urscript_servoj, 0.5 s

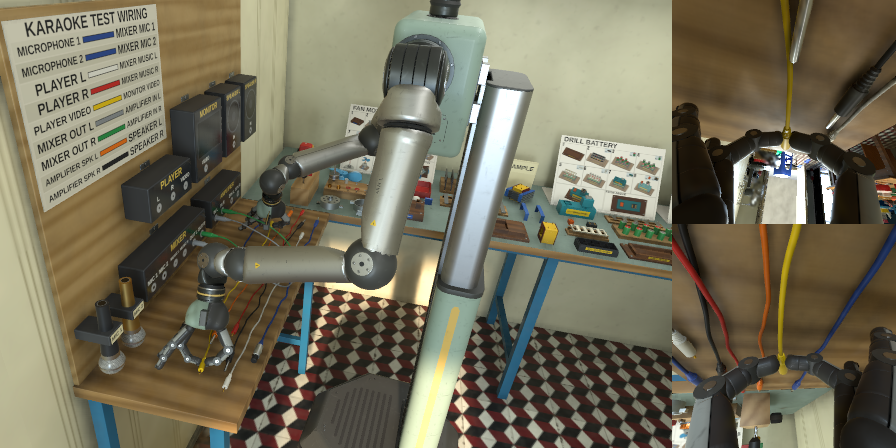R joints 20 17 -46 76 -29 -88 54, 498 -186 24, 16 -41 -90, 96 27 4, 5, tips 0 -14 129, 23 95 135, 0 9 131, -23 80 144. L joints -3 27 -12 86 -7 -86 33, 415 448 21, -6 45 -89, -97 -23 -5, 5, tips 0 14 129, 23 -95 135, 0 -9 130, -23 -84 143. Torso joints 934. Base. Camera 12 1140 821, 17 -86 -48, -97 -24 9
servoj([0.3481, 0.2896, -0.8095, 1.3338, -0.4983, -1.5394, 0.9412]) # right
rq_move(245) # right
set_thumb([0.000, -0.014, 0.129]) # right
set_index([0.023, 0.095, 0.135]) # right
set_middle([0.000, 0.009, 0.131]) # right
set_ring([-0.023, 0.080, 0.144]) # right
servoj([-0.0480, 0.4747, -0.2077, 1.4945, -0.1257, -1.5053, 0.5822]) # left
rq_move(244) # left
set_thumb([0.000, 0.014, 0.129]) # left
set_index([0.023, -0.095, 0.135]) # left
set_middle([0.000, -0.009, 0.130]) # left
set_ring([-0.023, -0.084, 0.143]) # left
set_torso([0.934])
set_base([0.000, 0.000, 0.0000])

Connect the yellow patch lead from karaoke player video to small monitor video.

servoj([0.1405, 0.2911, -0.5980, 1.7072, -0.6181, -1.7975, 0.9140]) # right
rq_move(255) # right
set_thumb([0.000, -0.002, 0.121]) # right
set_index([0.023, 0.081, 0.143]) # right
set_middle([0.000, -0.010, 0.118]) # right
set_ring([-0.023, 0.077, 0.146]) # right
servoj([-0.2150, 0.4693, -0.0607, 1.8059, -0.1550, -1.6592, 0.5146]) # left
rq_move(255) # left
set_thumb([0.000, 0.004, 0.121]) # left
set_index([0.023, -0.083, 0.143]) # left
set_middle([0.000, 0.008, 0.120]) # left
set_ring([-0.023, -0.079, 0.145]) # left
set_base([0.000, 0.000, -0.0001])
